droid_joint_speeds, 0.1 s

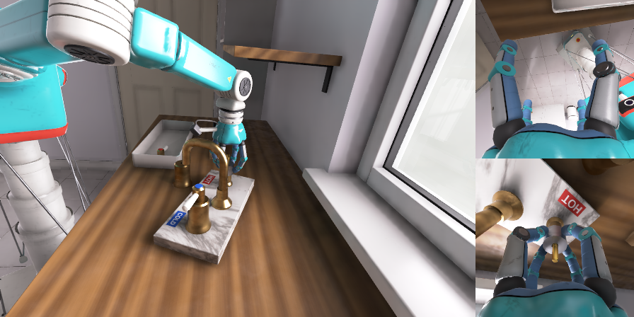R joints 72 95 -86 92 102 -70 -12, 414 -554 85, 0 0 -100, 92 38 0, 32, tips 0 -22 124, 23 0 124, 0 23 124, -23 0 124. L joints 108 42 -70 95 -68 98 -11, 412 74 298, 0 0 -100, 0 -100 0, 126, tips 0 73 123, 73 0 123, 0 -73 123, -73 0 123. Torso joints 405. Base. Camera 46 -966 379, 63 64 -44, 74 -67 9

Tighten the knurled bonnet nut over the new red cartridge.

[0.00, -0.01, 0.00, -0.01, 0.00, -0.01, -0.03, 0.89, 0.000, 0.071, -0.044, -0.091, 0.000, -0.063, 0.000, -0.096, -0.067, 0.097, 0.000, -0.065, 0.00, 0.01, 0.00, 0.01, 0.00, 0.00, 0.00, 0.00, 0.000, 0.000, 0.000, 0.000, 0.000, 0.000, 0.000, 0.000, 0.000, 0.000, 0.000, 0.000, 0.000, 0.000, 0.000, 0.00]
